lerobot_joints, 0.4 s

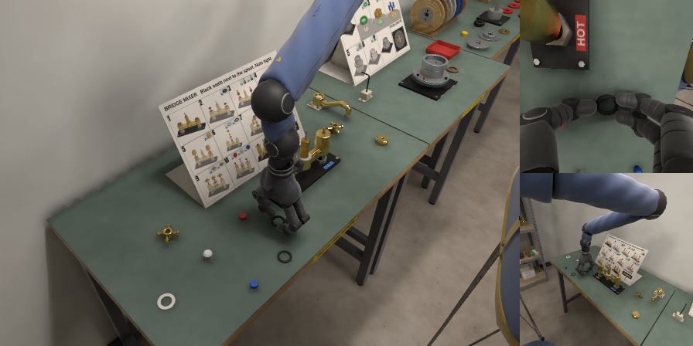R joints 83 31 -118 112 -62 -17 4, 598 -123 21, 0 0 -100, -96 28 0, 27, tips 0 -26 158, 15 23 160, -15 24 160. Torso joints 900. Camera 313 507 844, 34 -64 -69, -88 -47 0
{"j1.pos": 83.2, "j2.pos": 31.5, "j3.pos": -118.1, "j4.pos": 112.2, "j5.pos": -62.1, "j6.pos": -17.3, "j7.pos": 4.4, "grip.pos": 18, "thumb_x.pos": 0.0, "thumb_y.pos": -25.8, "thumb_z.pos": 158.2, "index_x.pos": 15.2, "index_y.pos": 23.2, "index_z.pos": 159.7, "middle_x.pos": -15.2, "middle_y.pos": 23.8, "middle_z.pos": 160.1, "t1.pos": 899.8}

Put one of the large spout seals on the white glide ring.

{"j1.pos": 90.3, "j2.pos": 35.4, "j3.pos": -116.4, "j4.pos": 118.5, "j5.pos": -66.4, "j6.pos": -12.3, "j7.pos": 7.0, "grip.pos": 8, "thumb_x.pos": 0.0, "thumb_y.pos": -22.9, "thumb_z.pos": 157.2, "index_x.pos": 15.2, "index_y.pos": 22.4, "index_z.pos": 159.0, "middle_x.pos": -15.2, "middle_y.pos": 21.3, "middle_z.pos": 159.3, "t1.pos": 900.6}
